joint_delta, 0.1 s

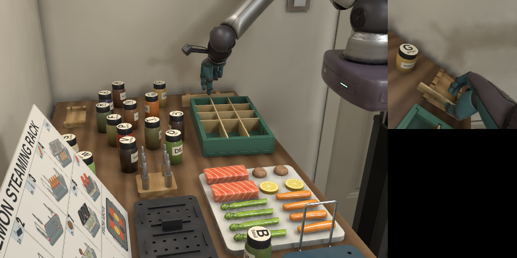R joints 73 68 54 108 63 -72 -49, 424 -333 926, 0 -7 -100, 5 -100 7, 24, tips 15 27 124, 23 66 125, 6 67 125, -10 40 66, -22 39 59. Torso joints 805. Base. Camera 632 997 1408, -11 -90 -43, -99 12 1

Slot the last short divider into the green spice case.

R492517485493484503513491t500504500i500496500m500495500r500500500l500500500
